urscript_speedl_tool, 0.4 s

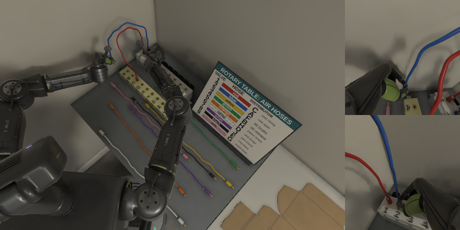R -109 916 773, -48 74 46, 70 1 71, 0, tips 17 35 124, 17 55 125, 6 43 70, -10 41 62, -22 40 57. L -294 876 700, 39 74 55, 82 0 -57, 2, tips 15 -34 125, 16 -57 125, 7 -45 63, -10 -43 56, -22 -42 50. Base. Camera 1034, 1 91 42, 100 -1 0

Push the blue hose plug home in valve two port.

speedl(in_tool([0.014, -0.012, -0.072, 0.00, 0.01, -0.01]), a=5) # right
rq_move(215) # right
set_thumb([-0.002, -0.022, 0.002]) # right
set_index([-0.003, 0.023, 0.002]) # right
set_middle([0.000, 0.002, 0.008]) # right
set_ring([0.000, -0.001, 0.006]) # right
set_little([0.000, -0.002, 0.002]) # right
speedl(in_tool([-0.022, 0.013, 0.034, -0.14, 0.00, 0.16]), a=5) # left
rq_move(255) # left
set_thumb([0.000, 0.000, 0.000]) # left
set_index([0.000, 0.000, 0.000]) # left
set_middle([0.000, 0.000, 0.000]) # left
set_ring([0.000, 0.000, 0.000]) # left
set_little([0.000, 0.000, 0.000]) # left
set_base([0.000, 0.000, 0.000])
